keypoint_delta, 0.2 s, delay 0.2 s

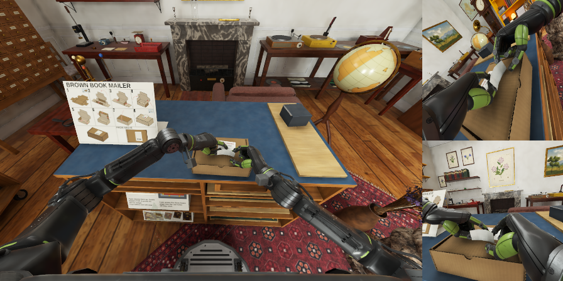R 89 455 338, -69 58 43, 19 -43 88, 8, tips 15 30 124, 15 64 125, 7 43 74, -10 40 66, -21 39 59. L 7 486 373, 24 96 15, -82 28 -51, 0, tips 33 -78 95, 29 -109 121, 5 -40 64, -10 -38 59, -22 -37 55. Base. Head 0 47. Camera 1391, 0 73 68, 100 0 0

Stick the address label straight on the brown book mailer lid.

R499501491499502496501498504t500500500i500500500m500500500r500500500l500500500 L501504499495502497496503497t500500499i501510503m500500500r500500500l500500499 B500500500
